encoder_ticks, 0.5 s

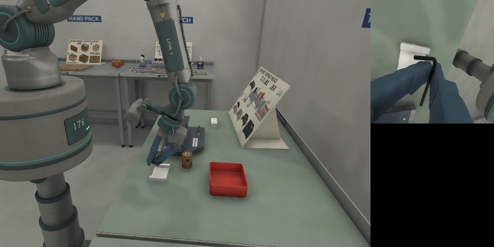R joints 5 57 109 -5 37 -93, 424 -47 907, -40 -2 -92, -92 -4 40, 4. Torso joints 376. Base. Camera 615 -716 1324, -12 92 -38, 99 13 1
2104,2697,3287,1993,2474,993,4,376,0,0,2048

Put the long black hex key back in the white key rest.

2097,2764,3251,1996,2450,997,0,376,0,0,2048
